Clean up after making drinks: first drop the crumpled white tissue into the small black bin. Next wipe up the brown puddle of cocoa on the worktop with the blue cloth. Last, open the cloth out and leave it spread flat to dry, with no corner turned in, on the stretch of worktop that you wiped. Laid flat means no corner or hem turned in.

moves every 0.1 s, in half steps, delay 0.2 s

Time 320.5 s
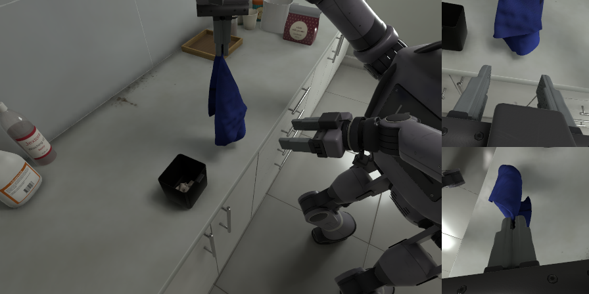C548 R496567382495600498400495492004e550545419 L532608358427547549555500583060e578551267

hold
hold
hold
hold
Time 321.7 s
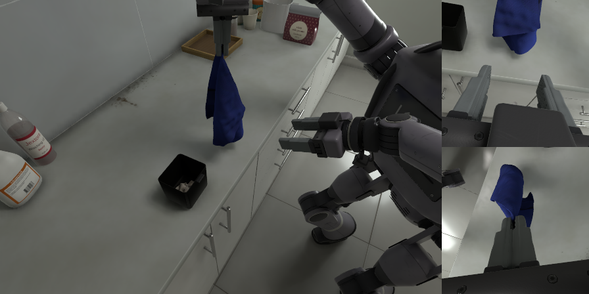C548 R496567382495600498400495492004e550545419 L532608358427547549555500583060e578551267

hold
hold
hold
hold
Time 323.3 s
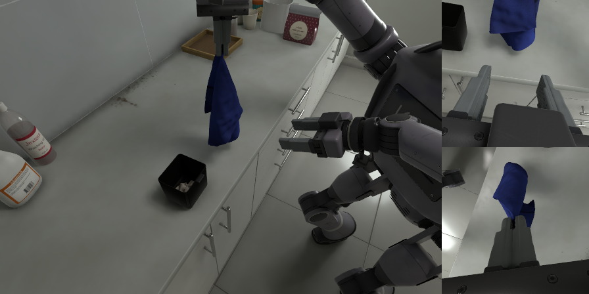C548 R496567382495600498400495492004e550545419 L532608358427547549555500583060e578551267

hold
hold
hold
hold
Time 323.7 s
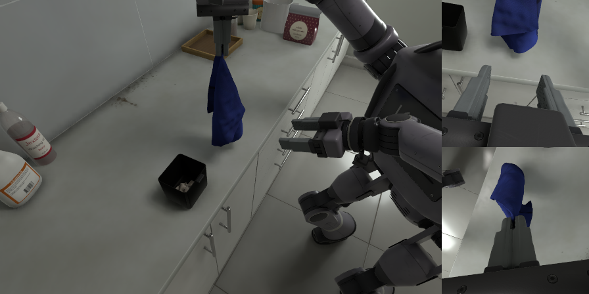C548 R496567382495600498400495492004e550545419 L532608358427547549555500583060e578551267

hold
hold
hold
hold
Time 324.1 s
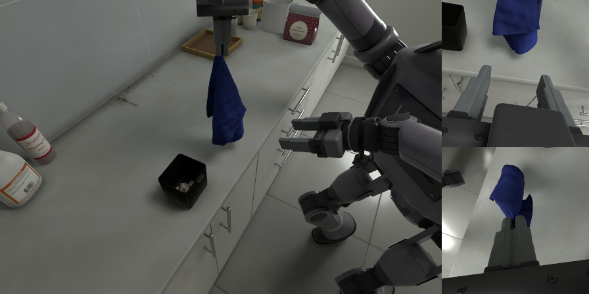C548 R496567382495600498400495492004e550545419 L532608358427547549555500583060e578551267

hold
hold
hold
hold
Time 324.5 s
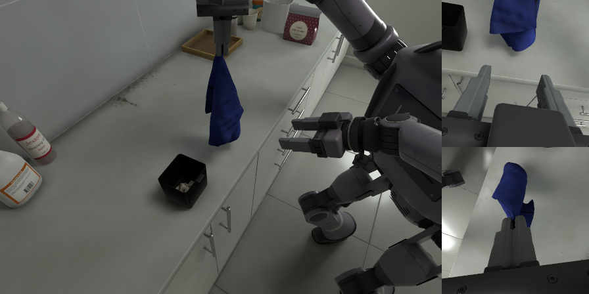C548 R496567382495600498400495492004e550545419 L532608358427547549555500583060e578551267

hold
hold
hold
hold
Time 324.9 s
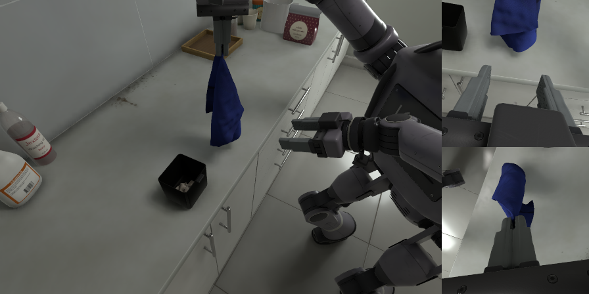C548 R496567382495600498400495492004e550545419 L532608358427547549555500583060e578551267

hold
hold
hold
hold
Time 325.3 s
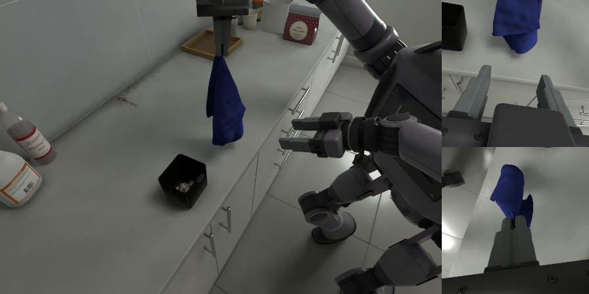C548 R496567382495600498400495492004e550545419 L532608358427547549555500583060e578551267

hold
hold
hold
hold
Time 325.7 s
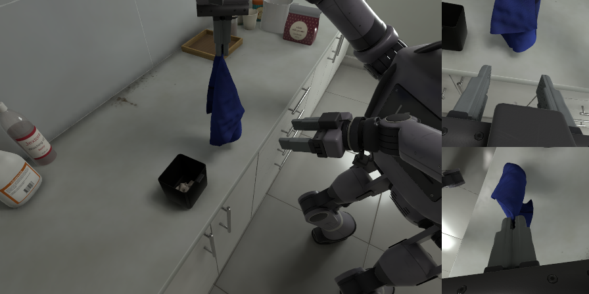C548 R496567382495600498400495492004e550545419 L532608358427547549555500583060e578551267

hold
R500500500500504500500 L498502502500498502500
R500500500500512500500 L495502505
R500500500498522500500 L490502508500498502500
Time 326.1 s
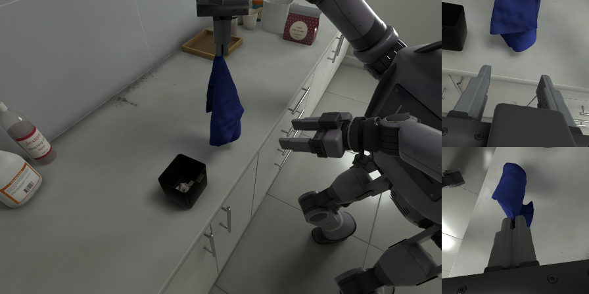C548 R496567382495600499400495492004e550545419 L531608358426547549555500584060e578551267

R500500500498532500500 L486500511500496502500
R500500500498542500500 L483502514503496503500
R500500500500548498500 L481502516503496503500
R500500500500550498500 L479504517503494503500
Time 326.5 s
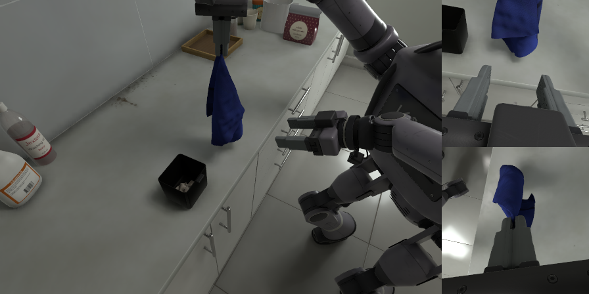C548 R496567382495600498401495512004e551545420 L529608360424546547553500585060e577552269

R500500500498550500500 L479504517501494504500
R500498500498550500500 L479504517501494504500
R500498500498550498500 L479502517503494503500
R500500500500550498500 L479502517503494503500
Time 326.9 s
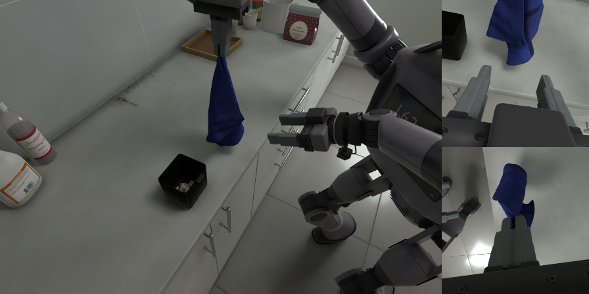C548 R496567381495600499412497547004e551544419 L525609363421543545550501587060e574554274

R500500500500550500500e507492496 L479504517503494503500
R502500500498550500500 L479504517501494504500
R502500500498550500500 L479504517501496504500
R498500502498544498500 L481502516503496503500
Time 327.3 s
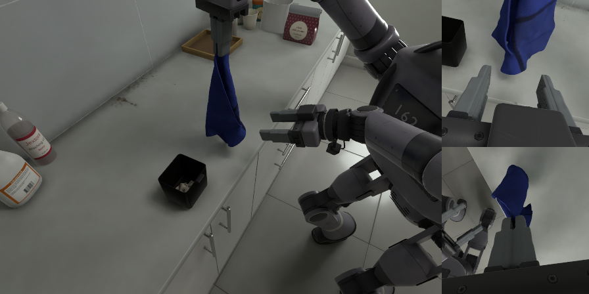C548 R496566381496600499435498576004e552543418 L520610367418540542546500589060e571556279

R500500500500538498500 L484502512502496502500
R500500500500528500500 L490500508500496502500
R500500500500518500500 L493500506
R500500500500510500500
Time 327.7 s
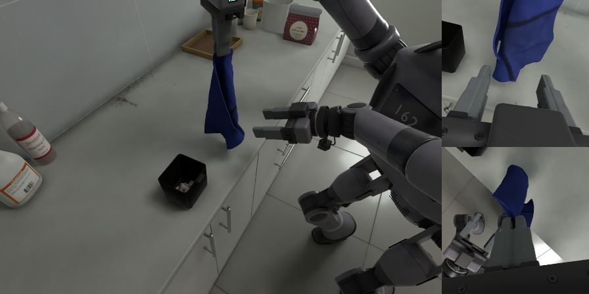C548 R496567381497600499461500592004e552543418 L516610370416538540543500590060e569559283

R500500500
hold
L500500500
hold
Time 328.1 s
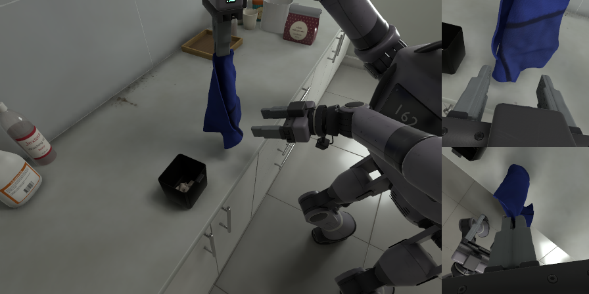C548 R496567381497600499467500594004e552543417 L515610371416537539542501591060e569559285

hold
hold
hold
hold
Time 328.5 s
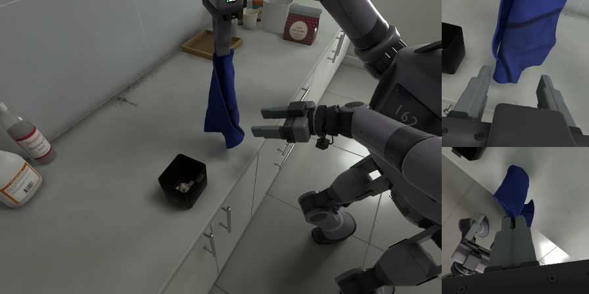C548 R496567382497600499466500594004e552543418 L515610371416537539542501591060e569559285

hold
hold
hold
hold
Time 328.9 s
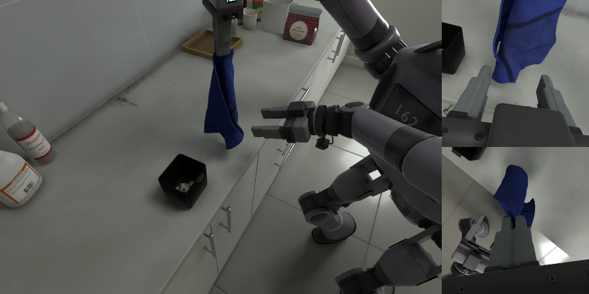C548 R496567382497600499466500594004e552543418 L515610371416537539542501591060e569559285

hold
hold
hold
hold
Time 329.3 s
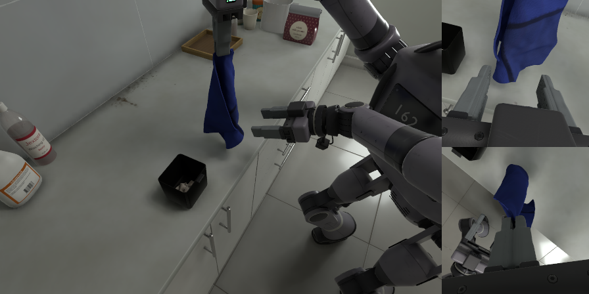C548 R496567382497600499466500594004e552543418 L515610371416537539542501591060e569559285

hold
hold
hold
hold
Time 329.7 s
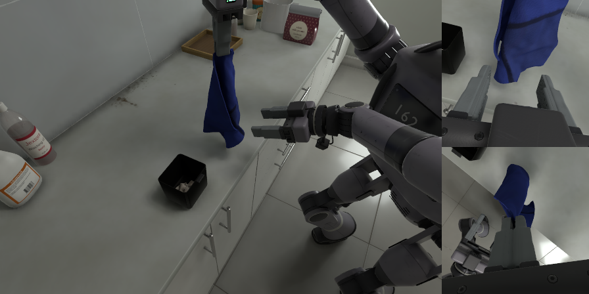C548 R496567382497600499466500594004e552543418 L515610371416537539542501591060e569559285

hold
R500500500500506500500
R500500500500512500500 L502502500
R500500500500522500500
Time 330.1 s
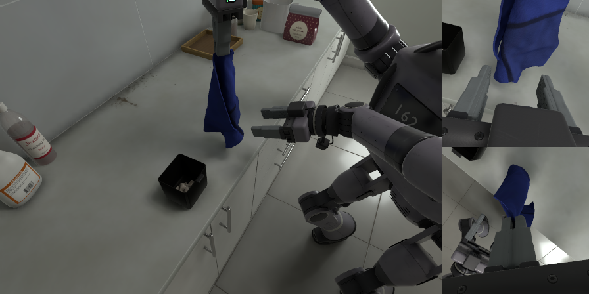C548 R496567382497600499467500594004e552543418 L515610371416537539542501591060e569559285

R500500500498530500500 L502504498
R500500500498540500500 L503504497
R500500500498550500500 L503504497
R500500500500558500500 L506504499502500500500
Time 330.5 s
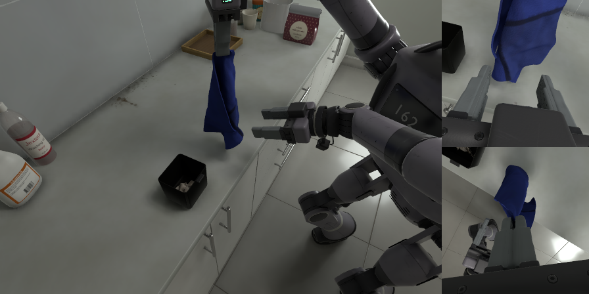C548 R496567382496600499484501599004e552542418 L516611370416537539542501591060e569559285

R500500500500562498500e508492490 L505506497
R500500500498564498500 L505506497
R500498500498566500500 L505506497
R500500500498566500500 L506506499
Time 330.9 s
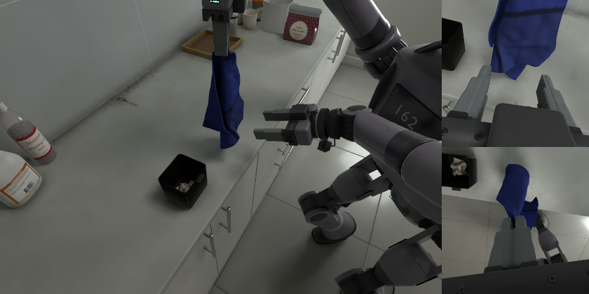C548 R496567382497600499527502596004e553541417 L517612370416537539542500591060e568560284

R500500500498566500500 L503506497
R500500500500566500500 L503506497e502496502
R500500500500564498500e497506497 L505506497
R502500500498560498500 L506504499
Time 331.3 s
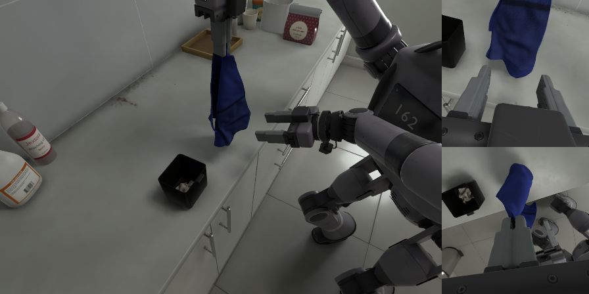C548 R496567382496600499569504572004e554540416 L518613369416537539542500591060e568560284

R500500502498554500500 L504504499
R500500500500546500500 L503504497
R500500498500536500500 L503502497
R500500500500526500500e497504503 L502502500
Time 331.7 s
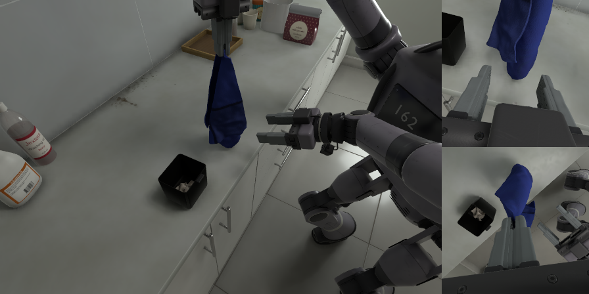C548 R496567382496600499593504537004e555540416 L519614369416537539542500591060e568560284

R500498502500516500500
R500500500
hold
R500500500500502500500
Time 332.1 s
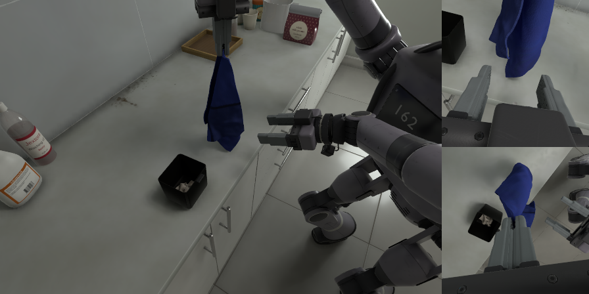C548 R496566382497600499598504521004e554541416 L519615369416537539542500591060e568560284

L500500500
R500500500
hold
hold
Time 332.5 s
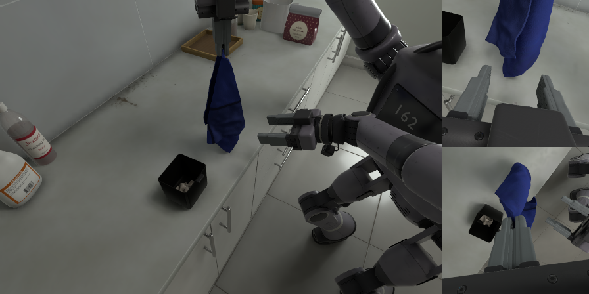C548 R496567382497600499598503520004e554541416 L519615369416537539542500591060e568560284

hold
hold
hold
hold
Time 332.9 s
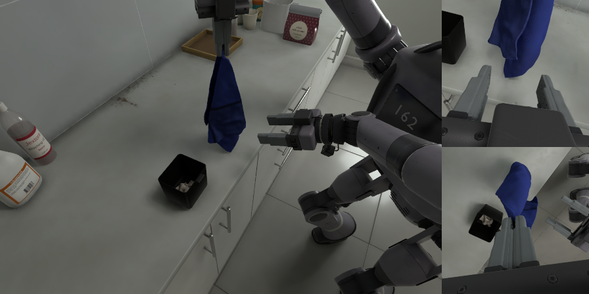C548 R496567381497600499598504520004e554541416 L519615369416537539542500591060e568560284

hold
hold
hold
hold
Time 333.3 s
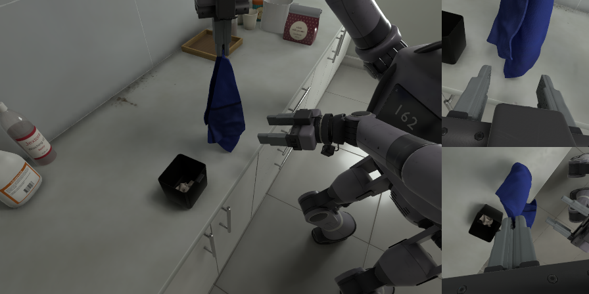C548 R496567381497600499598504520004e554541416 L519615369416537539542500591060e568560284

hold
hold
hold
hold
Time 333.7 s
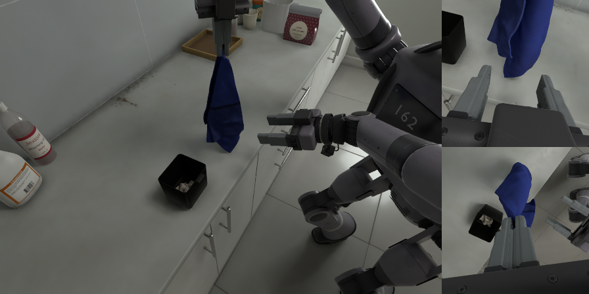C548 R496567381497600499598504520004e554541416 L519615369416537539542500591060e568560284

R500500500500504500500 L498500498
R500500500500510500500 L495500497
R500500500498516500500 L491500496
R500500500498522500500 L487500497
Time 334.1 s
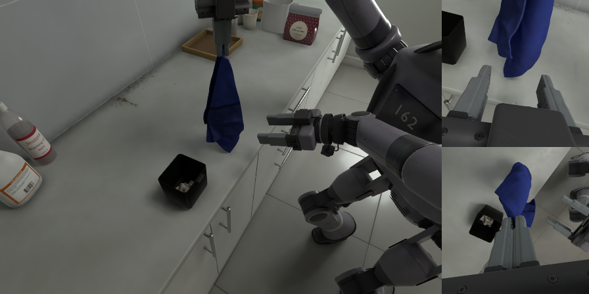C548 R496567382497600499598503518004e554541416 L519615368416537539542500591060e568560284

R500500500500528500500 L483500495500498500500
R500500500500534500500 L480502494
R500498500500538498500 L478502492500498500500
R500498500498538498500 L476502493500498500500
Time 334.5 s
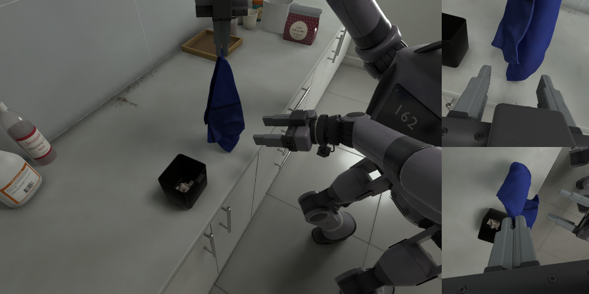C548 R496567381496600499600504501004e554540416 L516615367416537539542500591060e568561283

R500500500498538500500 L478500492500498500500
R500500500500536500500 L480500492500498500500
R502500500500532500500 L482500494
R500500500500526500500 L485500497500498500500
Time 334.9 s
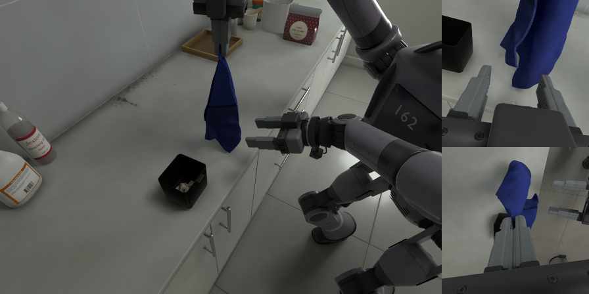C548 R496567382497600499596503473004e555540415 L511615366415537538540500591060e568562282

R500500502498518500500 L489500498
R500500500498512500500 L494500499
R500500500500506500500
hold
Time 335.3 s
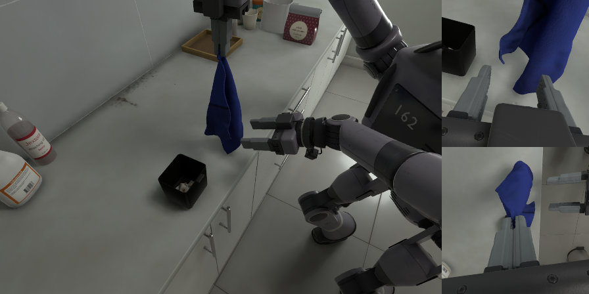C548 R496567382497600498590502457004e555540415 L508615365415537537539500592060e567562282

L500500500
hold
hold
hold
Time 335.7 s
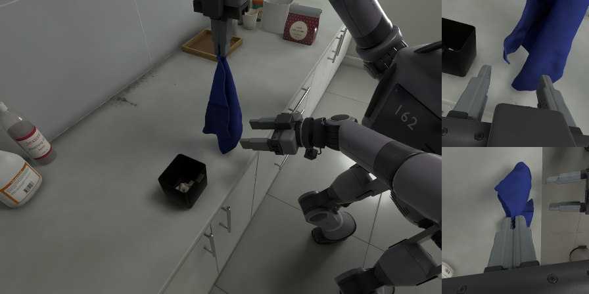C548 R496567382497600499590502456004e555539415 L508615365415537537539500592060e567562282

hold
hold
hold
hold
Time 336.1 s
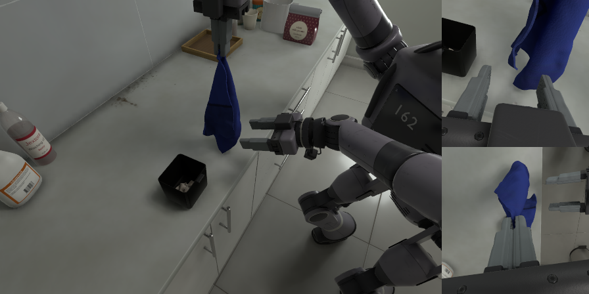C548 R496567382497600499590502456004e555539415 L508615365415537537539500592060e567562282

hold
hold
hold
hold
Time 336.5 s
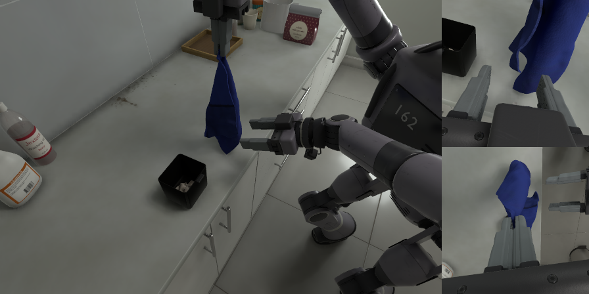C548 R496567382497600499590502456004e555540415 L508615365415537537539500592060e567562282

hold
hold
hold
hold
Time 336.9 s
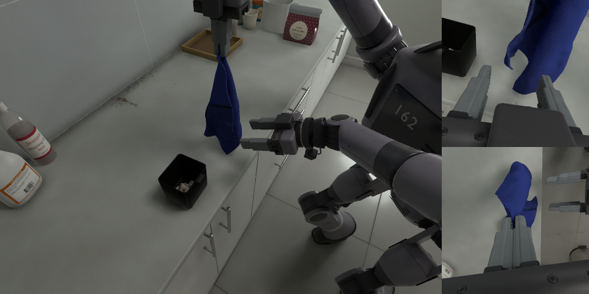C548 R496567382497600499590502456004e555539415 L508615365415537537539500592060e567562282

hold
hold
hold
hold
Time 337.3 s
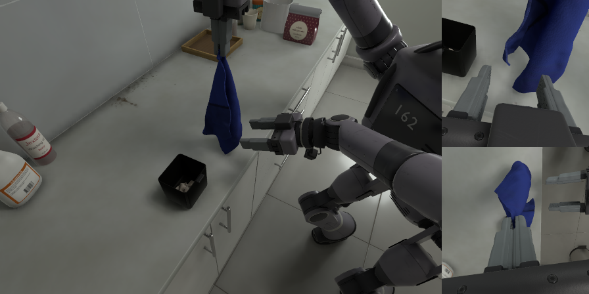C548 R496567382497600499590502456004e555539415 L508615365415537537539500592060e567562282

hold
hold
hold
hold
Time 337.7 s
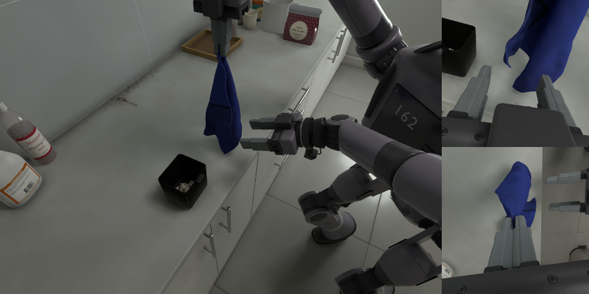C548 R496567382497600499590502456004e555539415 L508615365415537537539500592060e567562282

hold
hold
hold
hold
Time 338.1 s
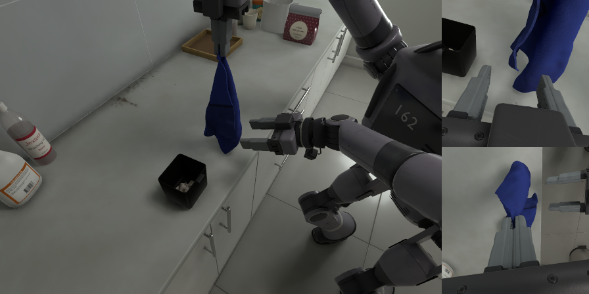C548 R496567382497600499590502456004e555539415 L508615365415537537539500592060e567562282

L492504502500500500495
L485508505500500498490
L475514509
L466518513500500500487
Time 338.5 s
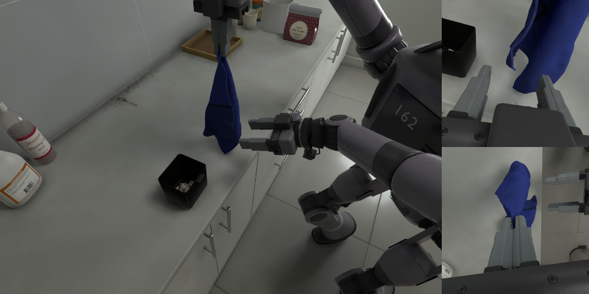C548 R496567382497600499590502456004e555539415 L507615365415537537539500592060e567563282

L461520517
L462518514
L471514510
L481510506
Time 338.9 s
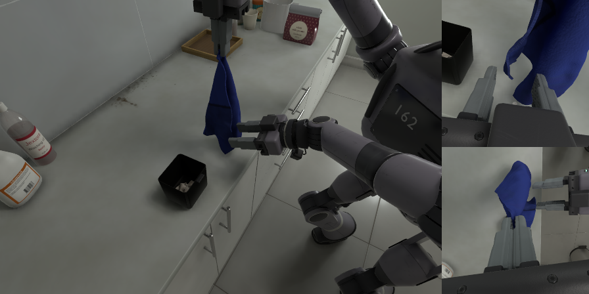C548 R496567382497600499590503456004e555539415 L499619368415538537539500592047e565567286

L491504504
hold
L500500500
L500500500500498500460
